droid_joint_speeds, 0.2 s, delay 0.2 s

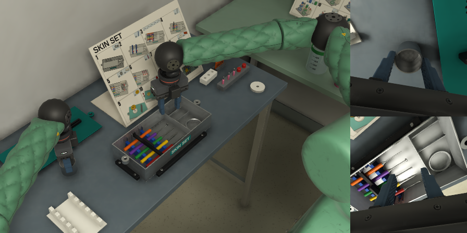R joints 92 37 -93 106 90 -88 78, 749 -87 114, 0 0 -100, -15 -99 0, 46. L joints 79 49 -83 100 -98 90 -58, 800 268 44, 0 0 -100, 95 -32 0, 49. Torso joints 646. Camera -65 519 1099, 56 -43 -71, -60 -80 1

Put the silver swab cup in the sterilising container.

[0.02, 0.25, -0.04, -0.21, -0.01, 0.02, 0.65, 0.59, 0.01, 0.00, -0.01, 0.00, 0.01, 0.00, 0.00, 0.60, -0.003]
